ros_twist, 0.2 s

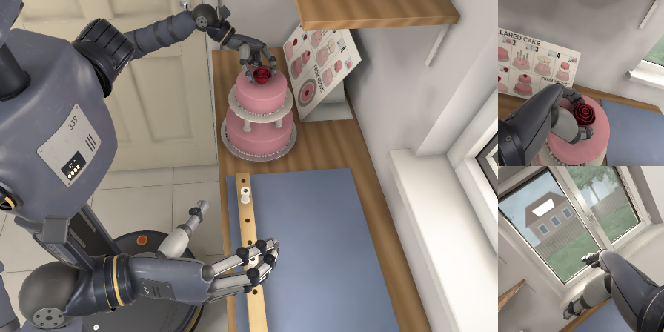R 493 -117 538, 37 91 -21, 92 -32 21, 96, tips 15 -12 123, 21 106 124, 4 106 125, -13 107 122, -28 104 102. L 359 487 257, 53 -56 -64, -69 -72 6, 47, tips 15 -14 125, 24 -78 126, 7 -75 125, -10 -42 56, -22 -42 51. Base. Camera 571 -314 980, -17 55 -82, 95 31 2

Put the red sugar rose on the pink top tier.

right_twist: {linear: {x: 0.000, y: 0.000, z: 0.000}, angular: {x: 0.00, y: 0.00, z: 0.00}}
right_gripper: {position: 0.096}
right_thumb: {thumb_x: 0.000, thumb_y: 0.000, thumb_z: 0.000}
right_index: {index_x: 0.000, index_y: 0.000, index_z: 0.000}
right_middle: {middle_x: 0.000, middle_y: 0.000, middle_z: 0.000}
right_ring: {ring_x: 0.000, ring_y: 0.000, ring_z: 0.000}
right_little: {little_x: 0.000, little_y: 0.000, little_z: 0.000}
left_twist: {linear: {x: 0.000, y: 0.000, z: 0.000}, angular: {x: 0.00, y: 0.00, z: 0.00}}
left_gripper: {position: 0.065}
left_thumb: {thumb_x: 0.000, thumb_y: 0.036, thumb_z: 0.000}
left_index: {index_x: 0.000, index_y: -0.036, index_z: 0.000}
left_middle: {middle_x: 0.000, middle_y: -0.057, middle_z: 0.000}
left_ring: {ring_x: 0.001, ring_y: 0.009, ring_z: 0.029}
left_little: {little_x: 0.002, little_y: 0.013, little_z: 0.014}
cmd_vel: {linear: {x: 0.000, y: 0.000}, angular: {z: 0.00}}
